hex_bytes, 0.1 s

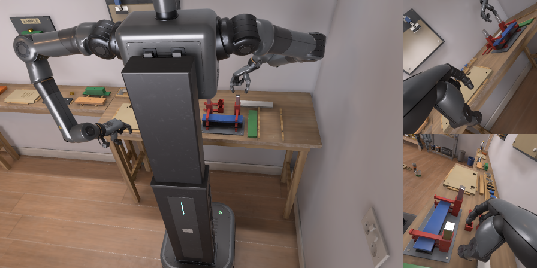R 140 799 1163, -6 96 -29, -93 5 37, 30, tips 17 14 123, 26 78 125, 6 44 74, -13 40 66. L -416 830 891, 11 95 29, -51 30 -81, 32, tips 17 -13 123, 26 -79 125, 6 -44 75, -13 -40 67. Base. Camera 1772, -5 68 73, 100 7 0

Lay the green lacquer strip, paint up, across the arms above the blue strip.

74578688D7AA6CB7F7AF5800800800800800800800800800800800800800800800800800800AB6800800800800800800800800800800800800800800800
